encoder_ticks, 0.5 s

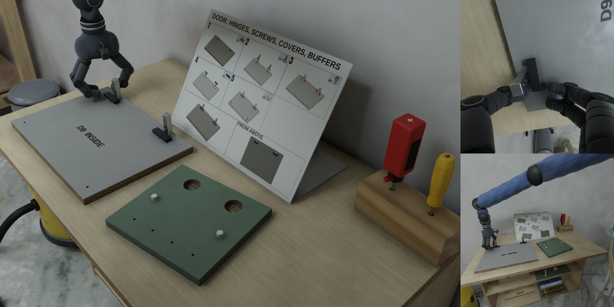R joints 84 -4 -115 51 -66 10 14, 906 129 31, 1 0 -100, -71 70 0, 30, tips 0 -27 159, 15 25 160, -15 25 160. Torso joints 874. Base. Camera -70 -588 662, 76 28 -59, 33 -94 -1
3002,2002,734,2631,1299,2159,2202,30,0,-27,159,15,25,160,-15,25,160,874,0,0,2048

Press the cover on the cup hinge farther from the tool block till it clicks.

3018,2005,710,2630,1311,2185,2094,30,0,-27,159,15,25,160,-15,25,160,874,0,0,2048
